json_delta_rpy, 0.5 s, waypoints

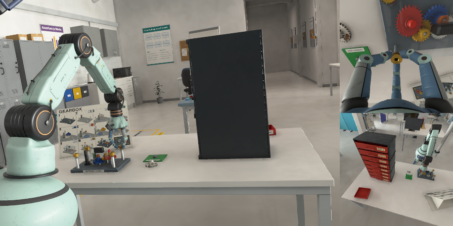R 473 176 91, 0 0 -100, 20 98 0, 20, tips 0 -18 145, 17 8 146, -16 10 145. Base. Camera -524 -1008 472, 75 64 -16, 63 -77 -12

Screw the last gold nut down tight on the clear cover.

{"arm": {"position": {"x": 0.9, "y": 0.3, "z": 0.8}, "rotation": {"roll": 0.3, "pitch": -0.2, "yaw": -67.3}, "grip": 0.04, "thumb": {"thumb_x": 0.0, "thumb_y": 12.0, "thumb_z": -5.9}, "index": {"index_x": -19.1, "index_y": -6.0, "index_z": -10.0}, "middle": {"middle_x": 14.9, "middle_y": -9.6, "middle_z": -8.8}}, "base": {"forward": 0.0, "left": -0.1, "turn_left": 0.0}}
